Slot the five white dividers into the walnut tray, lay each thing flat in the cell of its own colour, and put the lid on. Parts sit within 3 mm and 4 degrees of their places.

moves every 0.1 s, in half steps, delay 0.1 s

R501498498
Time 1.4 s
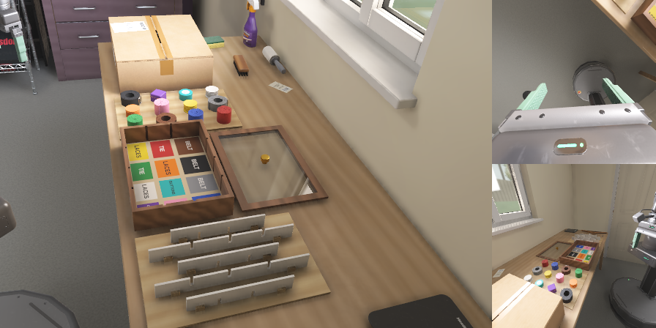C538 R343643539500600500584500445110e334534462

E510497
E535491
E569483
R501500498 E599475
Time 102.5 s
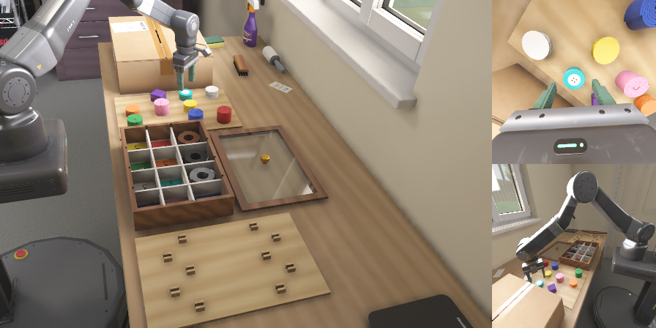C538 R459700614500600500461500408070e409580563

R497538497
R499516497
R499504497
hold
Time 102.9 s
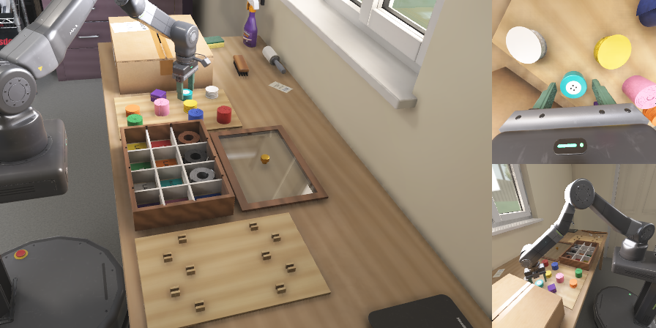C538 R458708614500600500461500408070e411585566

hold
R498496499500500500477
hold
hold
hold
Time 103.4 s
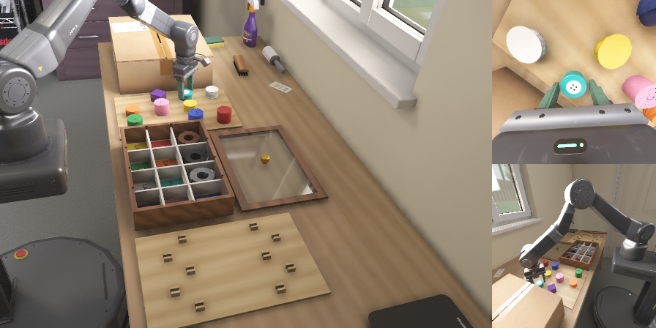C538 R458708614500600500461500408051e411585566

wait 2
R501498498501500498495
hold
R499486497
R499466497
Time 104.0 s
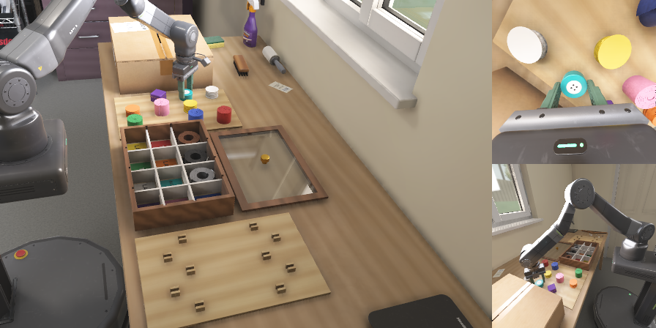C538 R458707614500600500461500408051e411585566

R500438494
R500410487
R500404464
R502424429
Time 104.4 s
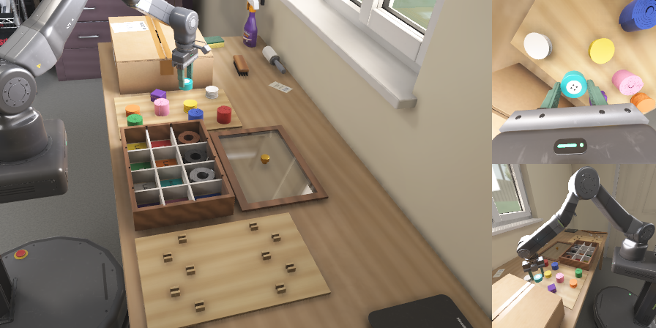C538 R458693612501600501461501408051e409577561

R506454398
R507478384
R507494377
R505498377
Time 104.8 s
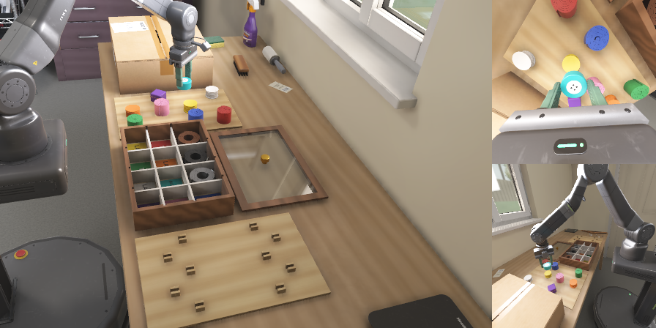C538 R459684590500600501461501408051e408562549

R505498377
R505498377
R505498377
R505498377
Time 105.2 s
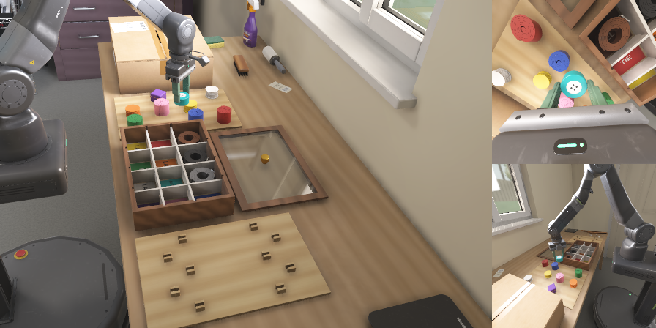C538 R460684564500600501461501408051e410554536

R507498377
R507498377
R504498379
R504498379
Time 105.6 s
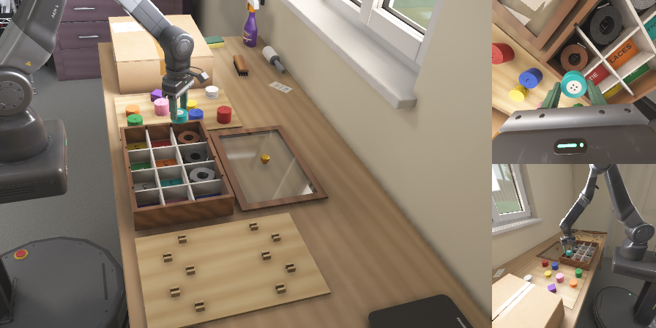C538 R461684538500600501461501408051e412549523

R505498377
R507498377
R506500379
R506500379
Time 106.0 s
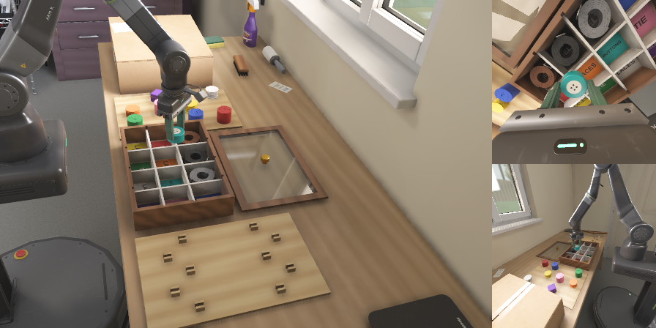C538 R462684511500600501461501408051e415546509

R506502386
R505506400
R504512427
R503518455
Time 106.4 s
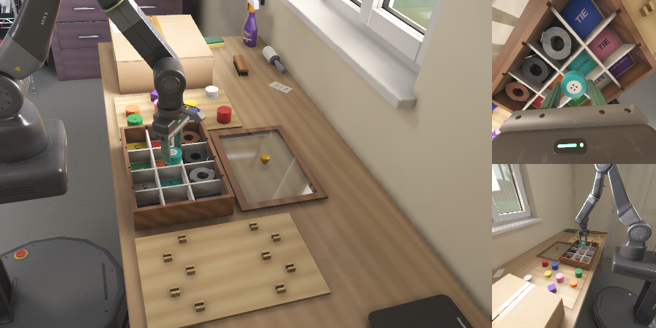C538 R463686488500600501461501408051e419545497

R501516479
R498508493
R498500499
hold
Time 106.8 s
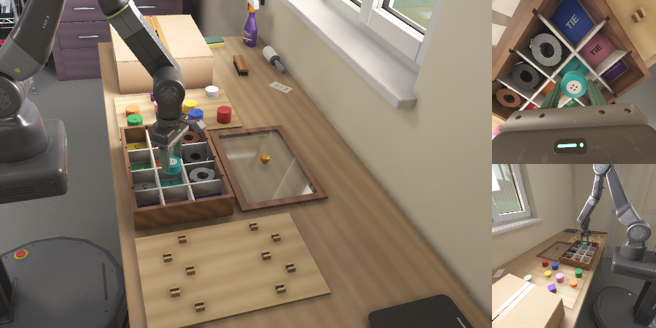C538 R463688484500600500461500408051e423547494

hold
hold
hold
R497500503
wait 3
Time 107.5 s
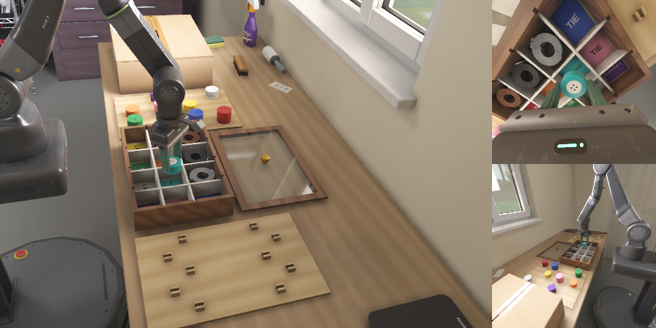C538 R463689484500600500461500408051e423547494

R498508499
R498520499
R497534501
R497542501
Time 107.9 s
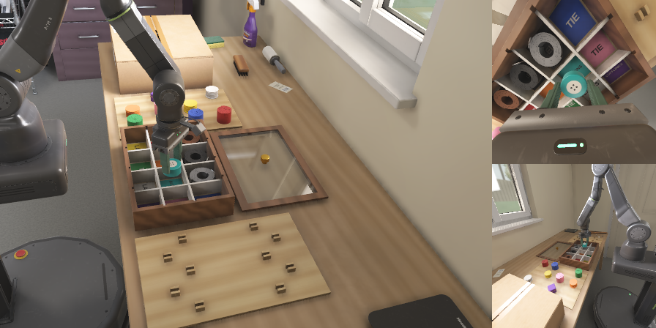C538 R463692484500600500461500408051e425548494

R500544500
R498542499
R498538499
R498532499
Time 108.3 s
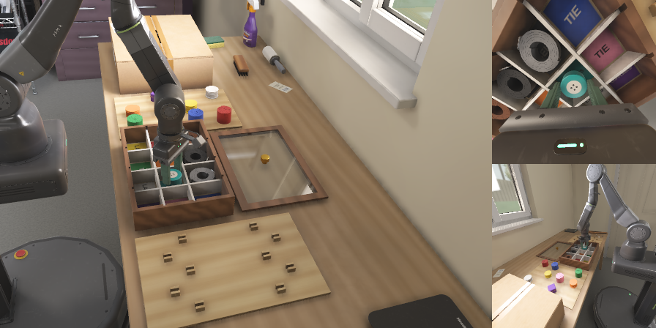C538 R463701484500600500461500408051e433555496

R498522499
R498514499
R497506501
hold
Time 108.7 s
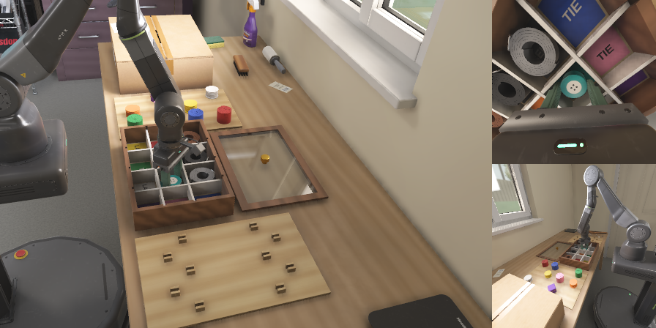C538 R463706484500600500461500408051e437559496

hold
R500500500
R500500500500498500510
R500500500500498500509
R498500499500500500500
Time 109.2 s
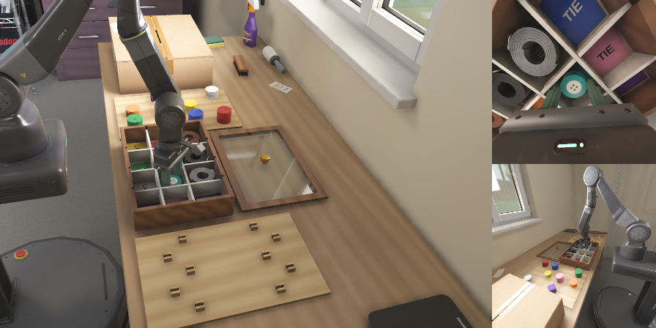C538 R463706484500600500462500407051e437559496

hold
R498496499
R497478501
R497456501
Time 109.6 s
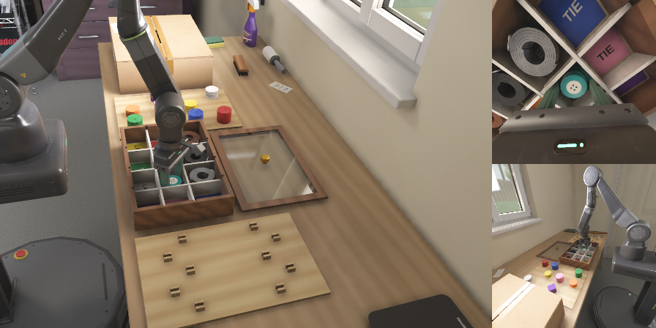C538 R463706484500600500462500408060e437559496

R497430503
R492416510
R472430545500498500500
R450456582500496500500
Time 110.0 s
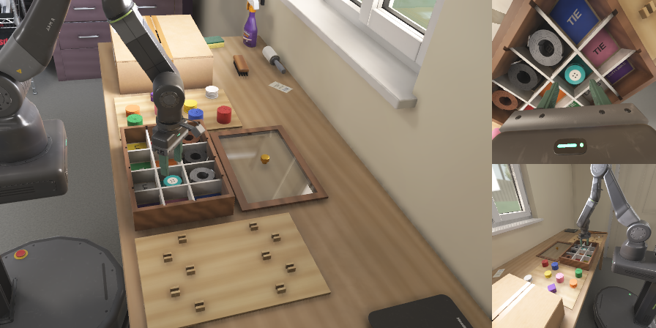C538 R462691486500600500462500408060e426550495

R440482604500492500500
R436496609500490500500
R436504611500490500500
R435506613502490501500
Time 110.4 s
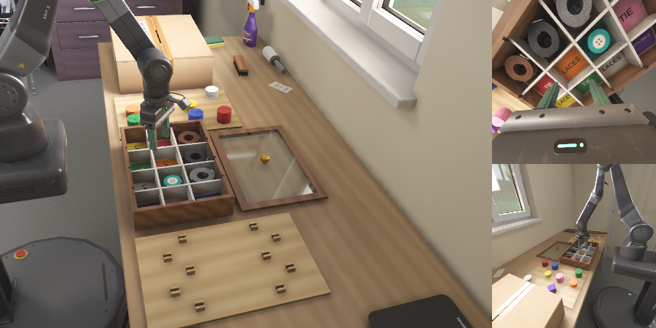C538 R450687509500600499467499405060e414544507

R433506612502490501500
R433504612502490501500
R435504613502490501500
R438506612502492501500
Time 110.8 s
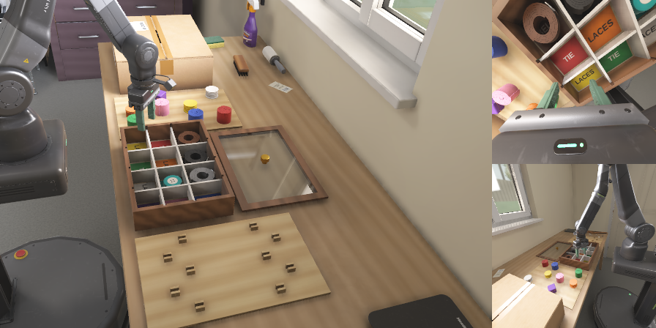C538 R436688533501600499474500403060e404544522

R442506600502494501500
R449504586
R463502563502498501500
R477502541
